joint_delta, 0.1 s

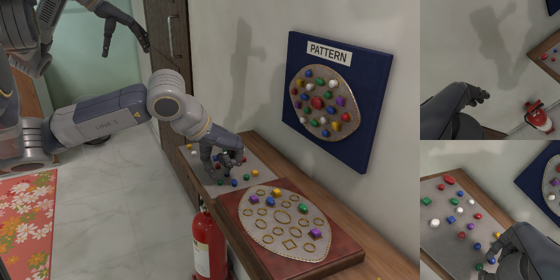R joints -86 49 88 114 -33 -75 -31, 448 -73 35, 0 0 -100, 99 17 0, 9, tips 15 30 125, 15 64 125, 7 43 74, -10 40 66, -22 39 60. L joints -89 -66 137 129 80 -107 21, 334 341 232, 0 0 -100, -100 0 0, 96, tips 15 12 123, 21 -106 124, 4 -106 125, -13 -107 122, -28 -104 102. Torso joints 568. Base. Camera 227 -611 424, 31 83 -47, 93 -37 -4

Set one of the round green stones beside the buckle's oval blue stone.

R500496504498507503498501t500501500i500500500r500500500l500500500 L500501500500499500499500 B500500500
